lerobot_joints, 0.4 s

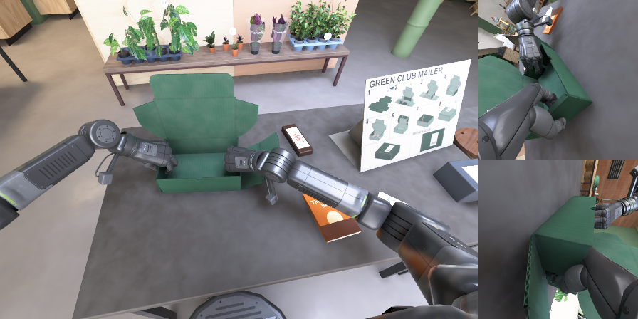R joints 37 34 -55 98 29 -37 -47, 553 -91 30, 78 -11 -61, 10 99 -6, 0, tips 17 38 124, 21 50 126, 6 49 125, -10 43 55, -22 42 51. L joints 64 38 -71 78 95 -57 -74, 540 145 41, 28 0 -96, 11 99 4, 5, tips 15 -33 123, 23 -53 124, 6 -53 122, -10 -43 54, -22 -42 50. Torso joints 290. Base. Head -10 48. Camera 86 -14 596, 63 -12 -77, -17 -98 1
{"right_j1.pos": 37.3, "right_j2.pos": 33.9, "right_j3.pos": -55.0, "right_j4.pos": 98.4, "right_j5.pos": 29.2, "right_j6.pos": -36.8, "right_j7.pos": -46.8, "right_grip.pos": 0, "right_thumb_x.pos": 17.2, "right_thumb_y.pos": 37.9, "right_thumb_z.pos": 124.3, "right_index_x.pos": 21.5, "right_index_y.pos": 50.5, "right_index_z.pos": 125.6, "right_middle_x.pos": 6.2, "right_middle_y.pos": 48.9, "right_middle_z.pos": 124.7, "right_ring_x.pos": -9.9, "right_ring_y.pos": 42.9, "right_ring_z.pos": 55.2, "right_little_x.pos": -22.0, "right_little_y.pos": 41.7, "right_little_z.pos": 50.7, "left_j1.pos": 63.8, "left_j2.pos": 38.5, "left_j3.pos": -71.3, "left_j4.pos": 78.2, "left_j5.pos": 95.4, "left_j6.pos": -57.3, "left_j7.pos": -74.4, "left_grip.pos": 5, "left_thumb_x.pos": 14.9, "left_thumb_y.pos": -33.0, "left_thumb_z.pos": 122.7, "left_index_x.pos": 22.6, "left_index_y.pos": -52.6, "left_index_z.pos": 123.7, "left_middle_x.pos": 6.0, "left_middle_y.pos": -52.9, "left_middle_z.pos": 122.2, "left_ring_x.pos": -10.5, "left_ring_y.pos": -43.4, "left_ring_z.pos": 54.1, "left_little_x.pos": -22.4, "left_little_y.pos": -41.7, "left_little_z.pos": 50.3, "t1.pos": 289.9, "forward.pos": 0.0, "left.pos": 0.0, "turn_left.pos": 0.0, "pan.pos": -10.0, "tilt.pos": 48.0}

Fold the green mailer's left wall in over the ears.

{"right_j1.pos": 37.1, "right_j2.pos": 34.0, "right_j3.pos": -55.0, "right_j4.pos": 98.2, "right_j5.pos": 28.7, "right_j6.pos": -35.9, "right_j7.pos": -47.2, "right_grip.pos": 0, "right_thumb_x.pos": 18.8, "right_thumb_y.pos": 67.0, "right_thumb_z.pos": 110.4, "right_index_x.pos": 19.3, "right_index_y.pos": 34.7, "right_index_z.pos": 118.4, "right_middle_x.pos": 4.7, "right_middle_y.pos": 37.3, "right_middle_z.pos": 117.7, "right_ring_x.pos": -10.0, "right_ring_y.pos": 43.0, "right_ring_z.pos": 55.3, "right_little_x.pos": -21.4, "right_little_y.pos": 41.2, "right_little_z.pos": 51.0, "left_j1.pos": 62.9, "left_j2.pos": 37.7, "left_j3.pos": -71.6, "left_j4.pos": 76.7, "left_j5.pos": 95.7, "left_j6.pos": -57.2, "left_j7.pos": -75.1, "left_grip.pos": 6, "left_thumb_x.pos": 14.9, "left_thumb_y.pos": -31.8, "left_thumb_z.pos": 122.6, "left_index_x.pos": 22.4, "left_index_y.pos": -53.6, "left_index_z.pos": 123.6, "left_middle_x.pos": 6.0, "left_middle_y.pos": -53.8, "left_middle_z.pos": 122.2, "left_ring_x.pos": -10.4, "left_ring_y.pos": -43.5, "left_ring_z.pos": 55.4, "left_little_x.pos": -21.4, "left_little_y.pos": -41.7, "left_little_z.pos": 51.4, "t1.pos": 289.3, "forward.pos": -0.1, "left.pos": 0.0, "turn_left.pos": 0.0, "pan.pos": -10.0, "tilt.pos": 48.0}
